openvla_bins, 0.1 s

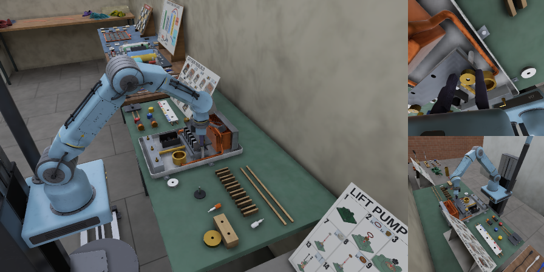R -10 27 1138, 3 83 56, -7 56 -82, 35. Base. Camera 772, -3 -82 -57

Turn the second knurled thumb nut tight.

128 128 128 128 128 128 123 128 128 128
